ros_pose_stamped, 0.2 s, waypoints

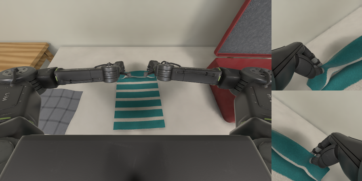R 536 -84 815, 24 18 -95, 97 3 25, 3, tips 13 27 105, 20 42 105, 4 43 106, -11 39 102, -23 40 92. L 530 78 814, 25 -16 -96, -97 -3 -25, 0, tips 13 -26 105, 16 -40 104, 3 -39 106, -10 -38 102, -23 -40 92. Base. Head 0 60. Camera 120 0 1284, 50 0 -87, 0 -100 0
right_pose: {position: {x: 0.5357, y: -0.0843, z: 0.8149}, orientation: {x: 0.682, y: 0.716, z: 0.148, w: 0.026}}
right_gripper: {position: 0.0025}
right_thumb: {thumb_x: 0.0133, thumb_y: 0.0273, thumb_z: 0.1051}
right_index: {index_x: 0.0201, index_y: 0.0418, index_z: 0.1055}
right_middle: {middle_x: 0.0036, middle_y: 0.0430, middle_z: 0.1060}
right_ring: {ring_x: -0.0109, ring_y: 0.0389, ring_z: 0.1022}
right_little: {little_x: -0.0228, little_y: 0.0400, little_z: 0.0917}
left_pose: {position: {x: 0.5304, y: 0.0776, z: 0.8138}, orientation: {x: -0.704, y: 0.694, z: -0.146, w: 0.031}}
left_gripper: {position: 0.0005}
left_thumb: {thumb_x: 0.0131, thumb_y: -0.0261, thumb_z: 0.1047}
left_index: {index_x: 0.0161, index_y: -0.0396, index_z: 0.1045}
left_middle: {middle_x: 0.0029, middle_y: -0.0387, middle_z: 0.1058}
left_ring: {ring_x: -0.0104, ring_y: -0.0381, ring_z: 0.1024}
left_little: {little_x: -0.0229, little_y: -0.0401, little_z: 0.0921}
base: {forward: 0.0000, left: 0.0000, turn_left: 0.000}
head: {pan: 0.002, tilt: 1.048}

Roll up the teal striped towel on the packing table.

right_pose: {position: {x: 0.5216, y: -0.0843, z: 0.8120}, orientation: {x: 0.668, y: 0.710, z: 0.207, w: 0.082}}
right_gripper: {position: 0.0000}
right_thumb: {thumb_x: 0.0150, thumb_y: 0.0488, thumb_z: 0.0966}
right_index: {index_x: 0.0160, index_y: 0.0287, index_z: 0.1003}
right_middle: {middle_x: 0.0040, middle_y: 0.0362, middle_z: 0.1023}
right_ring: {ring_x: -0.0107, ring_y: 0.0386, ring_z: 0.1017}
right_little: {little_x: -0.0227, little_y: 0.0408, little_z: 0.0917}
left_pose: {position: {x: 0.5154, y: 0.0775, z: 0.8119}, orientation: {x: -0.690, y: 0.689, z: -0.204, w: 0.088}}
left_gripper: {position: 0.0002}
left_thumb: {thumb_x: 0.0146, thumb_y: -0.0457, thumb_z: 0.0977}
left_index: {index_x: 0.0164, index_y: -0.0286, index_z: 0.0996}
left_middle: {middle_x: 0.0040, middle_y: -0.0327, middle_z: 0.1024}
left_ring: {ring_x: -0.0104, ring_y: -0.0378, ring_z: 0.1023}
left_little: {little_x: -0.0228, little_y: -0.0406, little_z: 0.0921}
base: {forward: -0.0001, left: 0.0000, turn_left: 0.000}
head: {pan: 0.000, tilt: 1.048}
